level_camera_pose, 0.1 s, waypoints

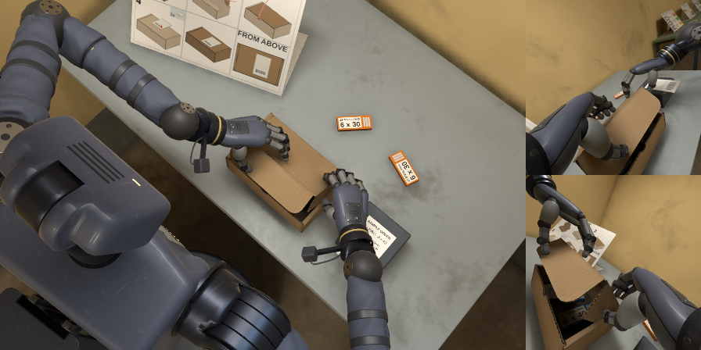R 142 1211 385, -23 83 51, 11 -50 86, 35, tips 15 23 124, 21 74 126, 4 72 126, -12 71 122, -27 73 109. L 9 1167 438, 34 92 -21, -92 27 -27, 65, tips 15 -6 124, 21 -87 125, 4 -86 125, -13 -87 122, -28 -89 109. Base. Camera 1332, 0 94 33, 100 0 0
R535803346477583551511450586035t500500500i500500500m500500500r500500500l500500500 L502792360534592479408527473065t500500500i500500500m500500500r500500500l500500500 B500500500

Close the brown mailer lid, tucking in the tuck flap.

R536803346477583551511450586032i500493499 L505800362537591479408532477064t499498500i500499500m500499500
